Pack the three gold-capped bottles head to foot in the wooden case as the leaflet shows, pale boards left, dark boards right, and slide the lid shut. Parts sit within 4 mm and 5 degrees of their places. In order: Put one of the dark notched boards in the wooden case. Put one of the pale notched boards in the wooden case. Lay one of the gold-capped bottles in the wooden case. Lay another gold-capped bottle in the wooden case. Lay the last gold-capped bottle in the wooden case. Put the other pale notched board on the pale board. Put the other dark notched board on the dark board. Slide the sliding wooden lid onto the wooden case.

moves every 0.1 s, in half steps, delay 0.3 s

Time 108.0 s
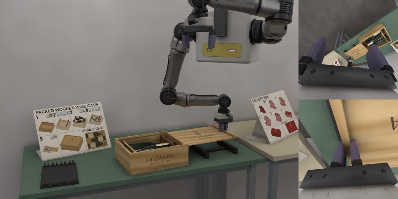C512 R607661757498600499407498462013e527605763 L549526589500600500415500553094e629492604

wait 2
R490498495
R479498491
R462500485
R450500481
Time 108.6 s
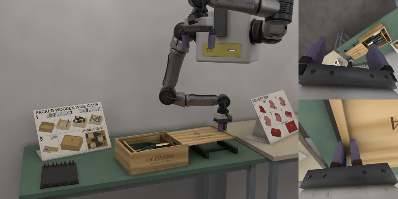C512 R606661757497600499407497462013e527605763 L549526589500600500415500553094e629492604

R434500474
R423498468e428472485
R413500463500498500500e418464483
R406500462e416458488
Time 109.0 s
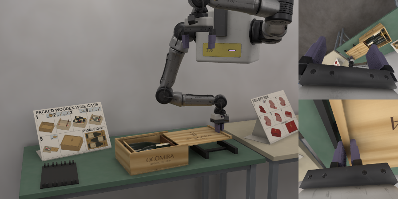C512 R600661754497600499408497462013e520603763 L549526589500600500415500553094e629492604

R403500461e417454492
R405500460501500497513e422450494
R405500460e428448496
R406500462e435448498
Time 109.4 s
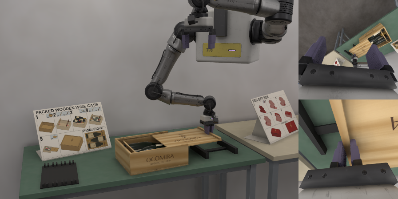C512 R585661748498600499408498462013e505596760 L549526589500600500415500553094e629492604

R408500463e443448497
R410500462e448448499
R411500464e453450501
R416500466e460454501
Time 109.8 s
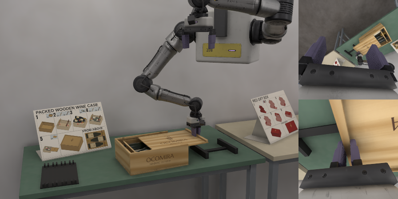C512 R563661739500600500408500461013e489585759 L549526589500600500415500553094e629493604

R431500471e468462500
R446500478e478470500
R462500485
R471500488
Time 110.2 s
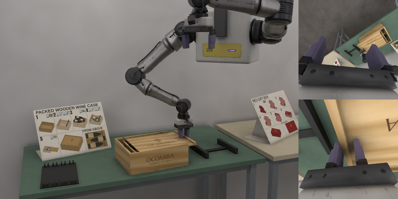C512 R545661731500600500408500461027e479575759 L549526589500600500415500553094e629493604

R482502492
R488500496
R493500498
hold
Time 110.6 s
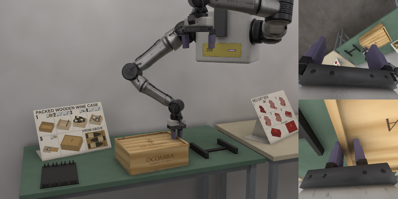C512 R537661728500600500408500461027e475570759 L549526589500600500415500553094e629492604

hold
R500488500
R500474500
R503452501
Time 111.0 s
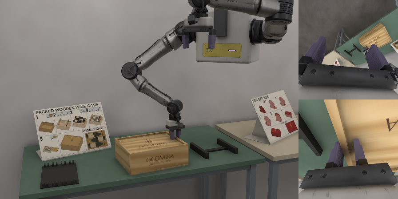C512 R535661727500600500408500461027e475569759 L549526589500600500415500553094e629492604

R503434501
R505414502e478464511
R505402502e476460510
R505406502
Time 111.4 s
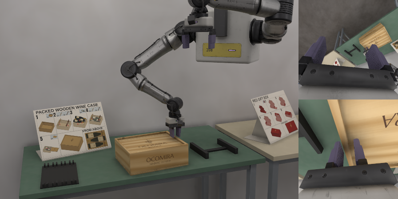C512 R535656727499600500408499461026e474567760 L549526589500600500415500553094e629492604

R503420503
R503444503
R503464503
R503482501
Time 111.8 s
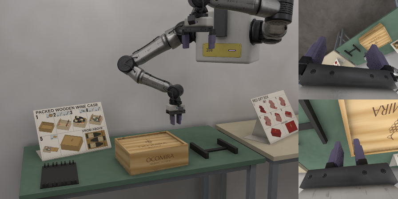C512 R536637728499600500408499461026e469559763 L549526589500600500415500553094e629493604

hold
hold
hold
hold
